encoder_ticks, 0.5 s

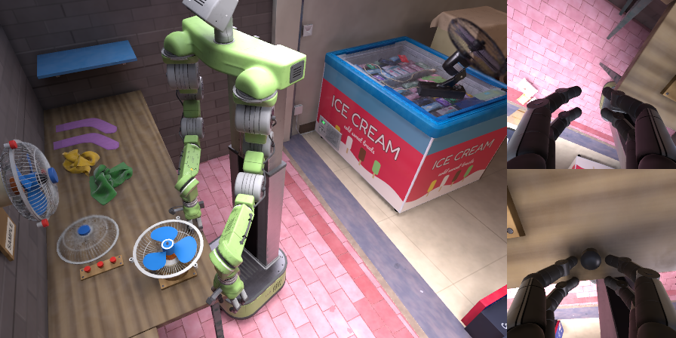R joints -48 -42 64 67 146 107 -51, 269 16 17, 0 0 -100, -41 -91 0, 40, tips 18 -28 147, 18 28 147, -18 28 147, -18 -28 147. L joints 35 -21 73 50 135 127 -162, 410 424 125, 0 -1 -100, 13 -99 0, 30, tips 18 23 147, 18 -23 147, -18 -23 146, -18 23 147. Torso joints 818. Base. Camera 717 860 1196, -51 -53 -68, -72 69 0
1496,1566,2771,2808,3710,3263,1465,40,18,-28,147,18,28,147,-18,28,147,-18,-28,147,2441,1807,2874,2620,3581,3498,200,30,18,23,147,18,-23,147,-18,-23,146,-18,23,147,818,0,0,2048

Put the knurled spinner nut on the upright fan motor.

1497,1569,2765,2807,3715,3253,1469,21,18,-16,147,18,17,147,-18,17,147,-18,-18,147,2441,1808,2874,2619,3581,3498,200,30,18,23,147,18,-23,147,-18,-23,147,-18,23,147,818,0,0,2048
